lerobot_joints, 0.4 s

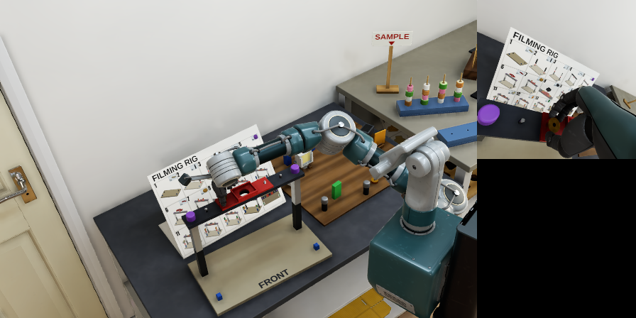R joints 121 -12 -99 61 88 -104 105, 555 171 1054, 0 0 -100, 78 -62 0, 22, tips 15 29 124, 25 66 125, 6 67 125, -10 40 58, -22 41 52. Torso joints 559. Base. Camera -286 852 2085, 57 -52 -64, -73 -67 -11
{"j1.pos": 121.0, "j2.pos": -12.3, "j3.pos": -98.6, "j4.pos": 60.7, "j5.pos": 87.8, "j6.pos": -103.6, "j7.pos": 104.6, "grip.pos": 23, "thumb_x.pos": 15.5, "thumb_y.pos": 28.9, "thumb_z.pos": 123.7, "index_x.pos": 24.5, "index_y.pos": 65.7, "index_z.pos": 125.2, "middle_x.pos": 6.2, "middle_y.pos": 66.9, "middle_z.pos": 125.3, "ring_x.pos": -9.7, "ring_y.pos": 40.3, "ring_z.pos": 57.6, "little_x.pos": -22.2, "little_y.pos": 40.7, "little_z.pos": 52.1, "t1.pos": 558.9, "forward.pos": 0.0, "left.pos": 0.0, "turn_left.pos": 0.0}

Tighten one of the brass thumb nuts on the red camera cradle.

{"j1.pos": 116.3, "j2.pos": 2.5, "j3.pos": -90.5, "j4.pos": 79.2, "j5.pos": 80.3, "j6.pos": -84.9, "j7.pos": 73.5, "grip.pos": 32, "thumb_x.pos": 15.4, "thumb_y.pos": 23.8, "thumb_z.pos": 123.8, "index_x.pos": 23.5, "index_y.pos": 69.9, "index_z.pos": 125.2, "middle_x.pos": 6.2, "middle_y.pos": 69.1, "middle_z.pos": 125.2, "ring_x.pos": -9.7, "ring_y.pos": 39.3, "ring_z.pos": 60.6, "little_x.pos": -21.2, "little_y.pos": 38.7, "little_z.pos": 55.1, "t1.pos": 559.5, "forward.pos": 0.0, "left.pos": 0.0, "turn_left.pos": 0.0}
